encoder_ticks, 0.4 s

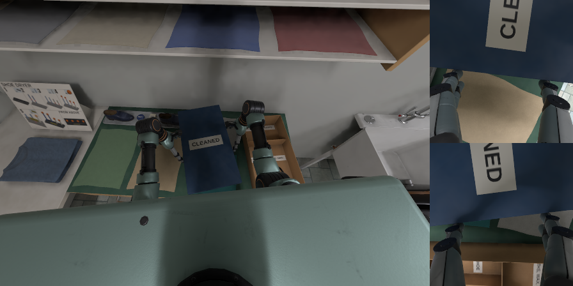R joints 14 -5 86 12 -101 1, 490 -135 141, -3 29 -96, 100 4 -2, 126, tips 0 -75 146, 12 74 147, -12 74 147. L joints 6 -3 96 14 -100 14, 456 151 140, 3 -30 -95, -98 -19 3, 126, tips 0 75 146, 12 -74 147, -12 -74 147. Torso joints 914. Base. Head -6 63. Camera 117 -6 835, 45 -4 -89, -10 -100 0
2212,1990,3021,2188,899,2062,126,0,-75,146,12,74,147,-12,74,147,2114,2012,3145,2210,910,2207,126,0,75,146,12,-74,147,-12,-74,147,914,0,0,2048,1984,2764

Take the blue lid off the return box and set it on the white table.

2210,1989,3023,2190,899,2064,126,0,-74,146,12,74,147,-12,74,147,2113,2010,3147,2209,911,2210,126,0,75,145,12,-73,147,-12,-74,147,914,3,5,2059,1984,2764
